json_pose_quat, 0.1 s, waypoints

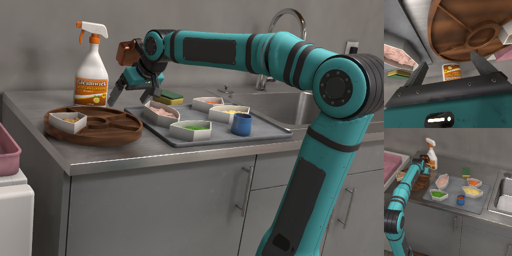R 576 249 89, 51 24 -83, -41 91 1, 104. Camera -862 567 511, 89 -33 -31, -30 -95 14
{"arm": {"position": [0.576, 0.249, 0.089], "rotation": [0.285, -0.201, 0.935, 0.068], "gripper": 0.104}}

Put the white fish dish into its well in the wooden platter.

{"arm": {"position": [0.622, 0.130, 0.079], "rotation": [0.288, -0.128, 0.948, 0.040]}}
